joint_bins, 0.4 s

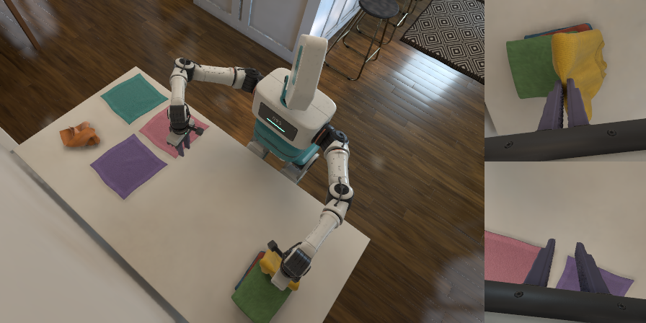R joints 108 41 -88 89 -76 104 -55, 486 -225 1003, -1 0 -100, 97 24 0, 34. L joints 113 32 -112 34 -71 100 -86, 603 407 1013, 2 0 -100, -100 -7 -2, 7. Torso joints 281. Base. Camera 860 332 2128, -40 -26 -88, -67 73 9

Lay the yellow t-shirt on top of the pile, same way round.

128 128 128 128 128 128 128 69 123 124 129 121 126 118 125 16 128 128 128 128
